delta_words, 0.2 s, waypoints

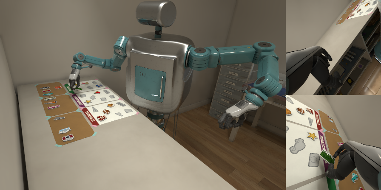R -432 487 1098, 0 100 0, -18 0 -98, 15, tips 18 27 107, 17 68 108, 6 45 63. L 388 403 595, 0 100 0, 94 0 33, 28, tips 16 -17 107, 16 -76 107, 6 -44 75. Base. Camera 535, 3 41 91, 100 -7 0

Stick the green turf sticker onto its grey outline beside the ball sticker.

R right 12 down 4 away 58 cw 10 close 15t501513495i502488495m500500500 L open 1t500500499i500500500m500500500
